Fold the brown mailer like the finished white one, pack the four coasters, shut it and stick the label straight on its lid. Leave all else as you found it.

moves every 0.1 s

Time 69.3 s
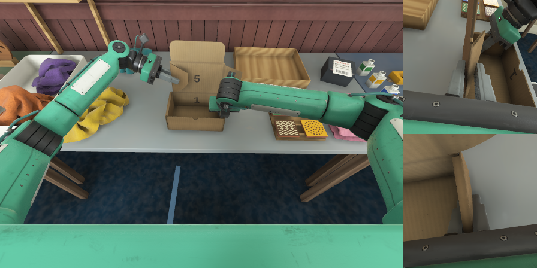C553 R521642384500590544600501499009e606581325 L478608397591541491491499400015e390598317 E500554

L504500495500502500485
L500502496
L500503497
hold
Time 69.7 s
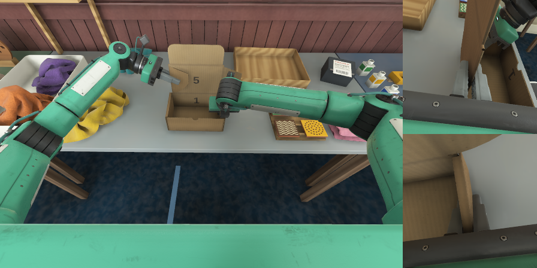C553 R521642384500590544600500499009e606581325 L478609396591541490490499401007e390598317 E500554

hold
L502501498
hold
R500502499500500500523
R500499498
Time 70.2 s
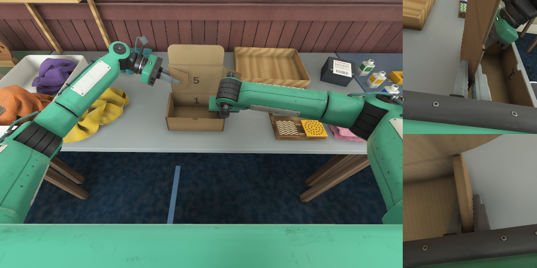C553 R521642384501590544600500499021e606581325 L478609396591541490490499401007e390598317 E500554

R500492495499500500540
R501474487500500500540
R501456479501500501540
R506451474500500500524
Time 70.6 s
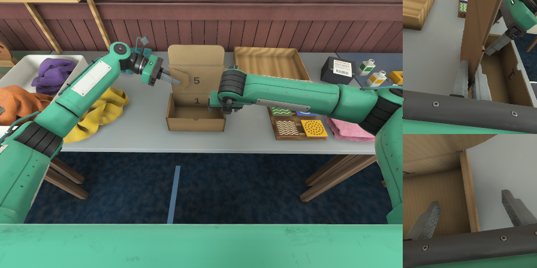C553 R521629377500590544600500499095e608576325 L478609395591541490489499401007e390598317 E500554

R514455475
R532472482e530488484
R548489488499501500500e541496473
R556498490
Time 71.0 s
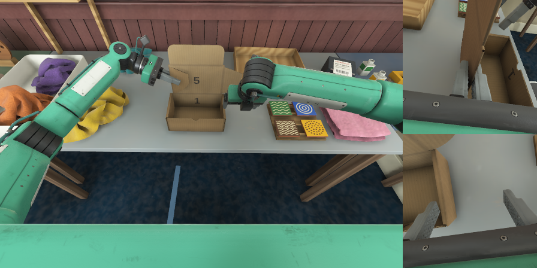C553 R537618370501590543600500499095e621570318 L478609396591541490489499401007e390598317 E500554

R556501490499500500500
R554504488499500500500 L500500499500500500500
R553507485
R553509484
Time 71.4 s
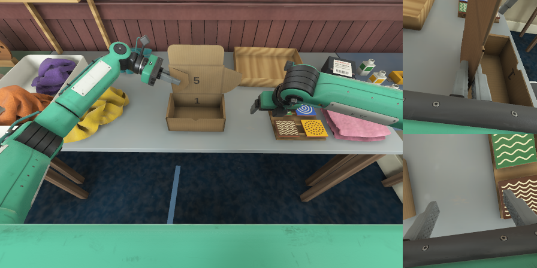C553 R561621365500590543600500499095e640568300 L478609396591541490489499401007e390598317 E500554

R552510483
R551511483
R548510484
R529506490
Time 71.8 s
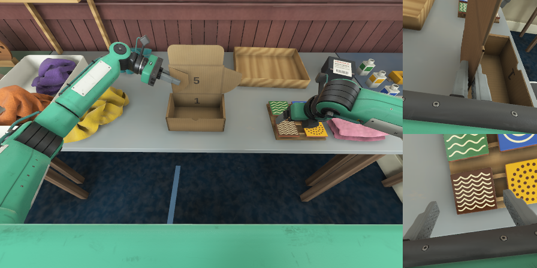C553 R583626358501590543600500499095e653566278 L478609396591541490489499401007e390598317 E500554

hold
R499500500
hold
R499502500
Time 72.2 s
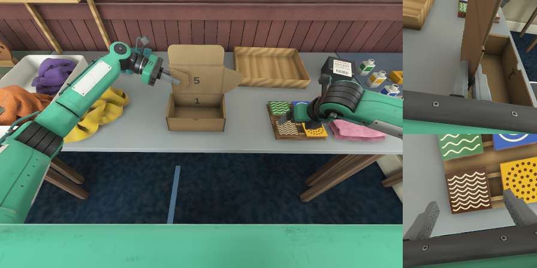C553 R583626358501591542600500499095e654565276 L478609396591541490489499401007e390598317 E500554

R497517506
R496533512
R497531512
R499521508
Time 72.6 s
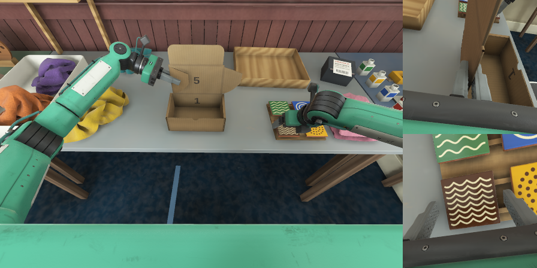C553 R582638362501591542600500499095e651570280 L478609396591541490489499401007e390598317 E500554

R500511504e497502506
R499504501
R499500500
hold
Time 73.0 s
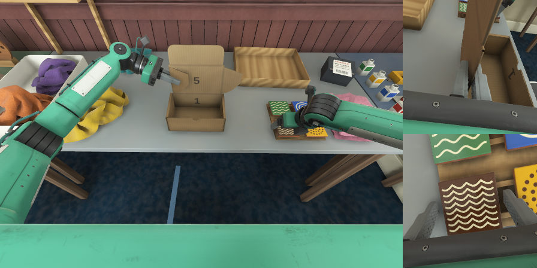C553 R582641363501591542600500499095e651570281 L478609396591541490489499401007e390598317 E500554

R500499499500500500477
hold
hold
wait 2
R499498500500500500492
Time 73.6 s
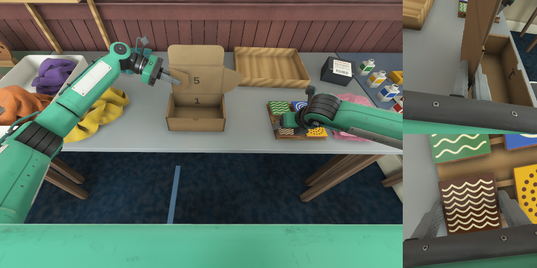C553 R582641363501591542600500499079e651570281 L478609396591541490489499401007e390598317 E500554

hold
R500497499
R500494499
R499485499
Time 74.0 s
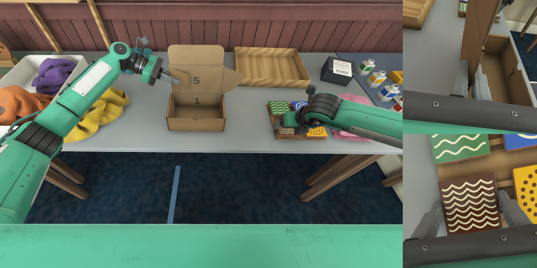C553 R583639363501591542600500499079e651570281 L478609396591541490489499401007e390598317 E500554

R499479499
R499485499
hold
hold
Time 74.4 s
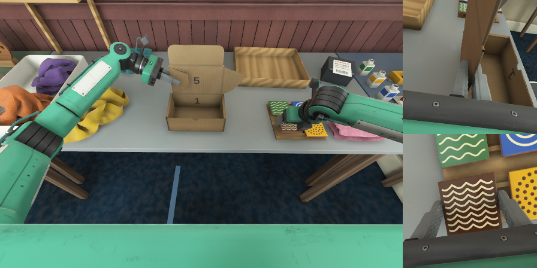C553 R582634363501591542600500499079e651568281 L478609396591541490489499401007e390598317 E500554

R500499499
R497496500
R482481503
R464466508
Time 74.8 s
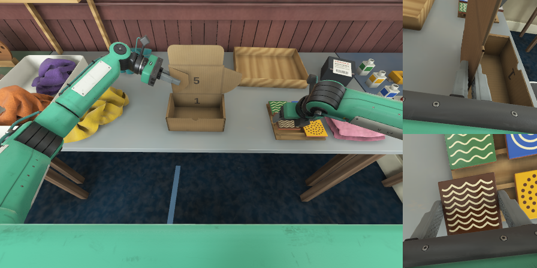C553 R577629365500591542600500498079e650568283 L478609396591541490489499401007e390598317 E500554

R451468512
R444478513
R442486513e462502550
R441489513
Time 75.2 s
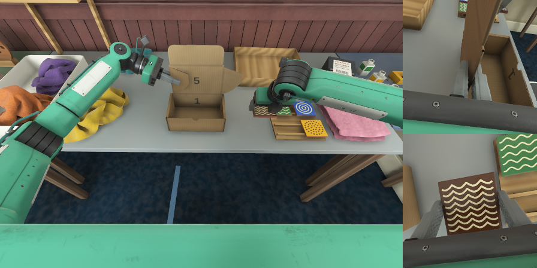C553 R553620371501591542600500498079e637569303 L478609396591541490489499401007e390598317 E500554

R440493513
R440497512
R440499511
R440499509
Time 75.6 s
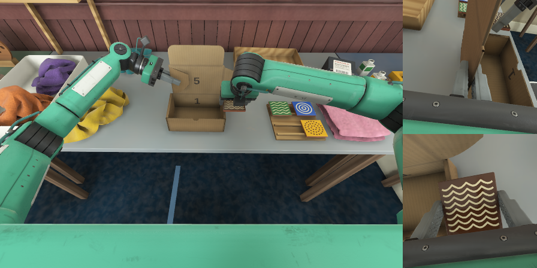C553 R526620377501591542600500498079e616571322 L478609396591541490489499401007e390598317 E500554

R439499505
R440502502
R446514502
R455529503
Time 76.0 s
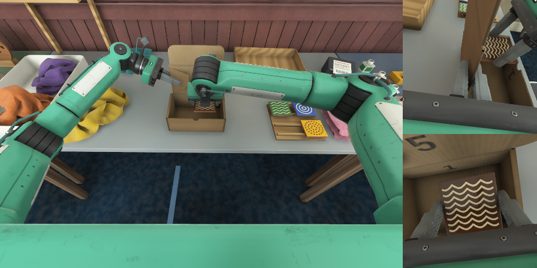C553 R501624379501591542600500498079e592573333 L478609396591540490489499401007e391598317 E500554

R471544505
R487551506
R498539505
R501521502
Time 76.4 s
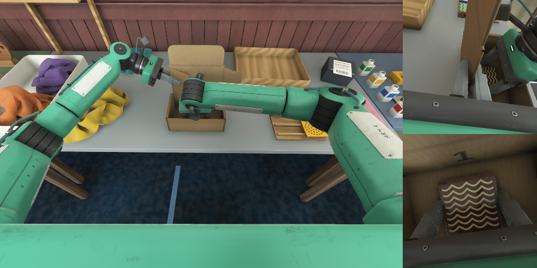C553 R495643381501591542600500499079e583582333 L478609395591541490489499401007e390598317 E500554

R502508500
hold
hold
R501500500500500500517
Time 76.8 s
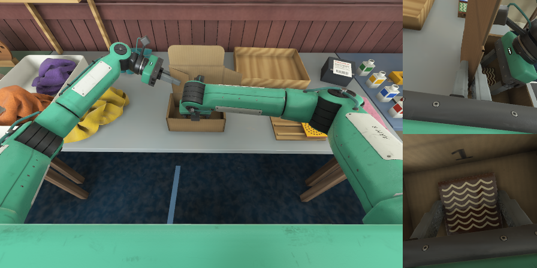C553 R495644381501591542600500499081e583583333 L478609396591541490489499401007e390598317 E500554

hold
R501499499
hold
R502486497
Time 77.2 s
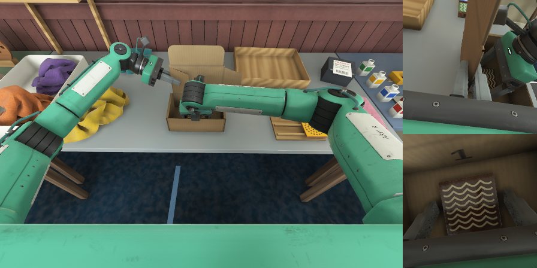C553 R495643381501591542600500499096e583583333 L478609396591541490489499401007e390598317 E500554

R504461494e507485503
R512447493e515479502
R524449493
R539463494
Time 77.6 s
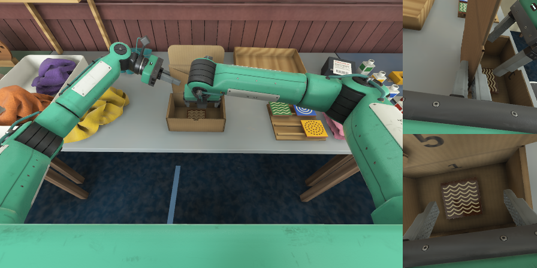C553 R503622379500590543600500499096e590575333 L478609396591541490489499401007e390598317 E500554

R552481496
R559493496
R561498494
R560499491
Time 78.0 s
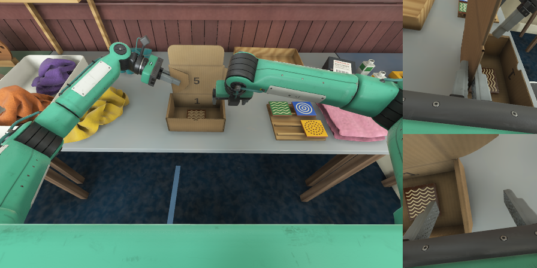C553 R529619376500591542600500499096e612571324 L478609396591541490489499401007e390598317 E500554

R559499488
R558500486
R558502485
R559503486
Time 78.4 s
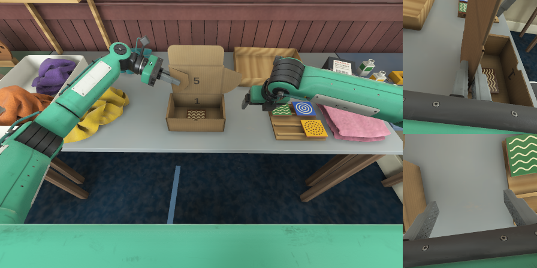C553 R555620370500591542600500499096e634569307 L478609396591541490489499401007e390598317 E500554

R558505486
R557506486
R558507486
R558507487
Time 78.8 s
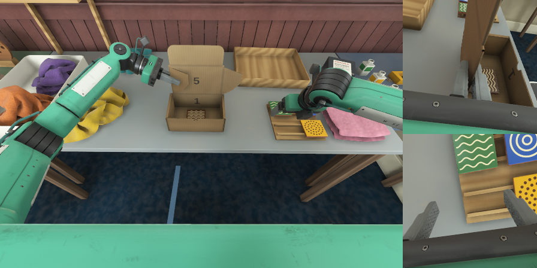C553 R581623364500591542600500499096e650566285 L478609396591540490489499401007e390598317 E500554

R557507487
R557507486
R558506486
R544505489
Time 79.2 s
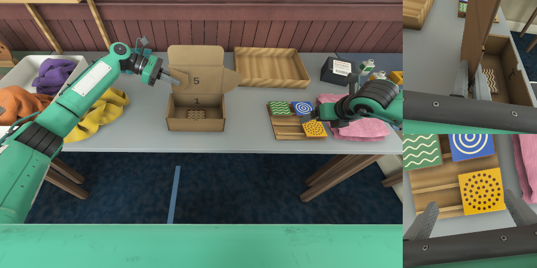C553 R606626358501591542600500499096e658561263 L478609396591540490489499401007e390598317 E500554

R520502495
hold
hold
hold
hold
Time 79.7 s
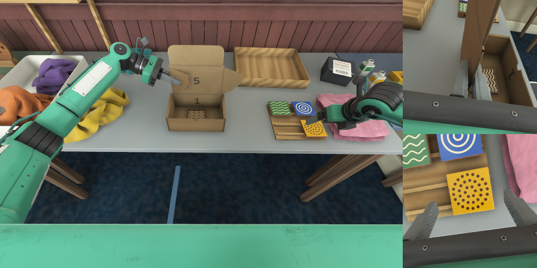C553 R609627358501591542600500499096e659560259 L478609396591541490489499401007e390598317 E500554

hold
R498498499
hold
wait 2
R500517506
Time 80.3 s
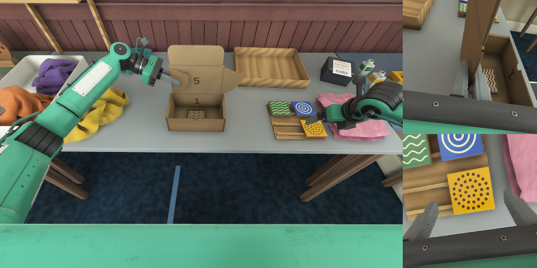C553 R608626358501591542600500499096e659560259 L478609396591541490489499401007e390598317 E500554

R500533513
R500531512
R500520507
R500510503
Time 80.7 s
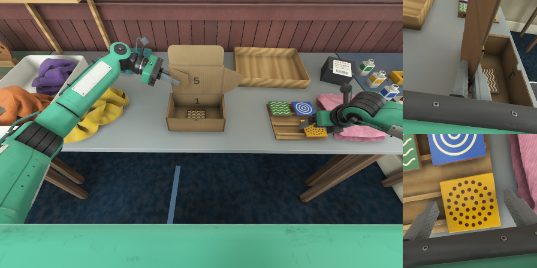C553 R609639363501591542600500499096e657564264 L478609396591541490489499401007e390598317 E500554

R499504501
R499501501
hold
hold
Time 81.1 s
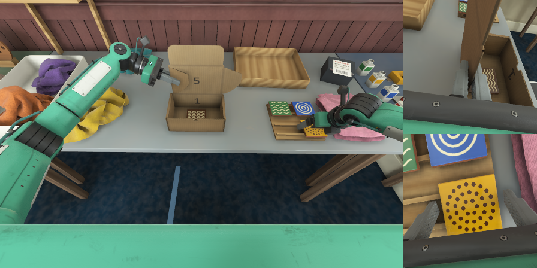C553 R609641363501591542600500499096e657565265 L478609396591541490489499401007e390598317 E500554

R499498499500500500476
hold
hold
hold
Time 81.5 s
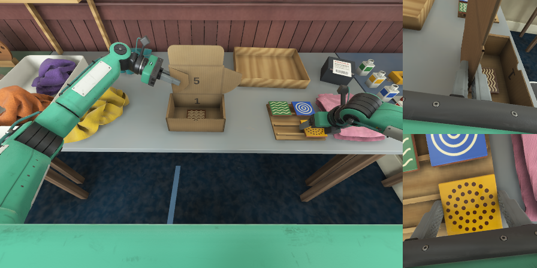C553 R609640363501591542600500499079e657565265 L478609396591541490489499401007e390598317 E500554

hold
R500498499500500500492
hold
R499497499
R499494499
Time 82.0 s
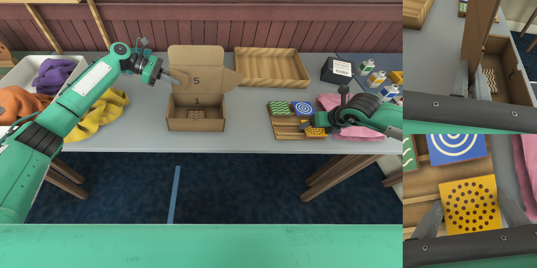C553 R609640363500591542600500499079e657565265 L478609396591541490489499401007e390598317 E500554

R499485499
R500479499
R500485499
R499494499
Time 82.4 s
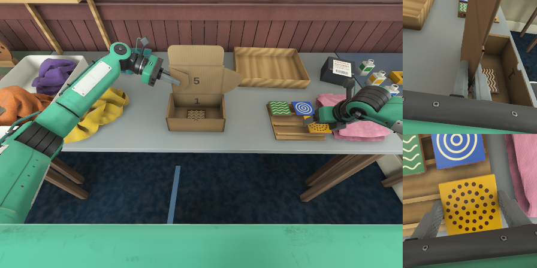C553 R609634363500591542600500499079e658563264 L478609396591541490489499401007e390598317 E500554

hold
hold
R479484502e496498515
R457471505
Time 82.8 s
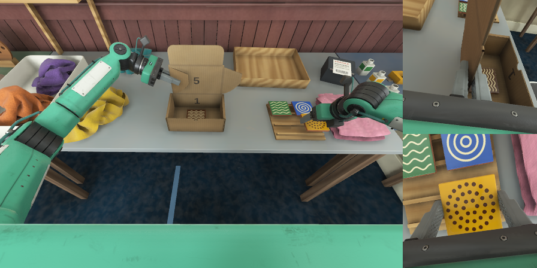C553 R602629364500591542600500499079e657563266 L478609396591541490489499401007e390598317 E500554

R446473507
R443483506
R442488507
R442490507
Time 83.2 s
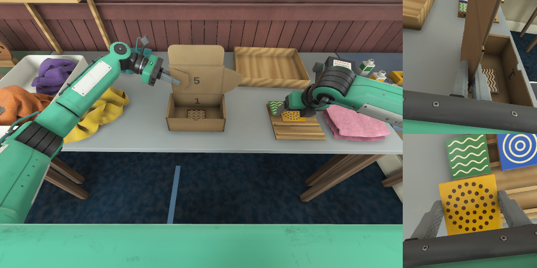C553 R578622368501591542600500498079e650566284 L478609396591541490489499401007e390598317 E500554

R441491507
R441491507e467505548
R442492508e463503547
R442494509
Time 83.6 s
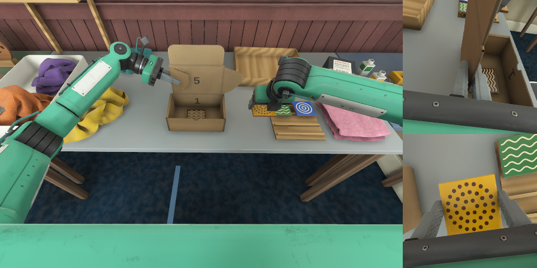C553 R552619372501591542600500499079e636568304 L478609396591541490489499401007e390598317 E500554

R442496510
R442498510
R442499510
R442499509
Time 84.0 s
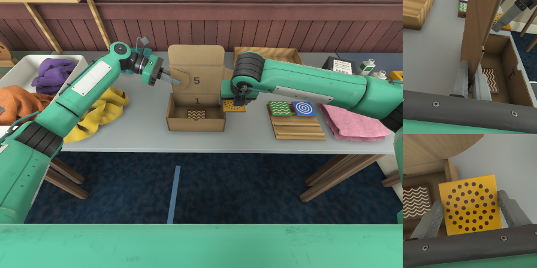C553 R526619377501591542600500498079e616571322 L478609396591541490489499401007e390598317 E500554

R441499505
R442501502
R446511502
R452523503
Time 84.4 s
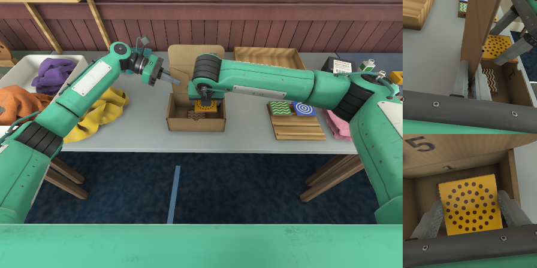C553 R501623379501591542600500498079e593573333 L478609396591541490489499401007e390598317 E500554

R469538505501500501500
R486548506
R497538505
R501520502
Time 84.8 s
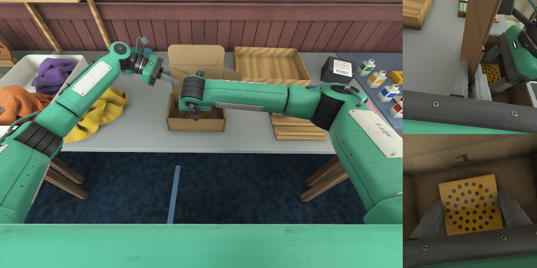C553 R494640381500590543600500498079e583581333 L478609395591541490489499401007e390598317 E500554

R502508500
hold
hold
R501500500500500500517
hold
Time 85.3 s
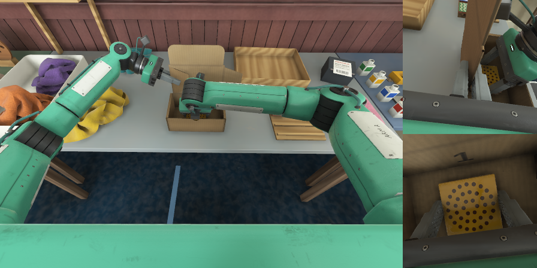C553 R495641381500590543600500499085e583582333 L478609396591541490489499401007e390598317 E500554

R501499499
hold
R501494499
R503474496
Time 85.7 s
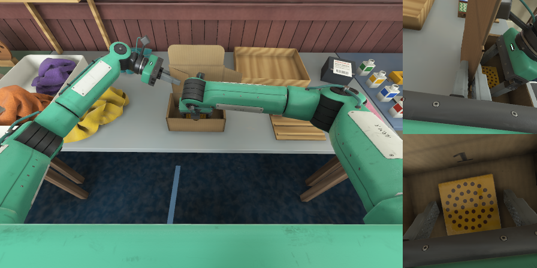C553 R495640381500591543600500499096e583582333 L478609396591541490489499401006e390598317 E500554

R508454492e509480503
R521451491e521480499
R536460493e532483494
R549476496
